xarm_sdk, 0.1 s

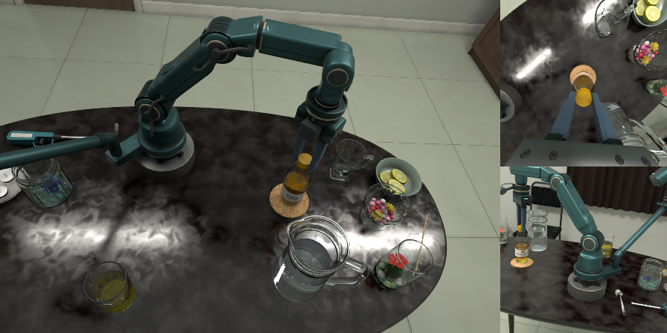R 310 137 174, 1 0 -100, 100 4 1, 30. Camera 471 -282 724, -34 47 -81, 73 68 9
arm.set_servo_cartesian([310.1, 136.6, 174.4, 179.5, -0.1, 92.5])
arm.set_gripper_position(316)

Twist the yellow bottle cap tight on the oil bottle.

arm.set_servo_cartesian([309.7, 137.1, 161.5, 180.1, -0.1, 83.1])
arm.set_gripper_position(208)
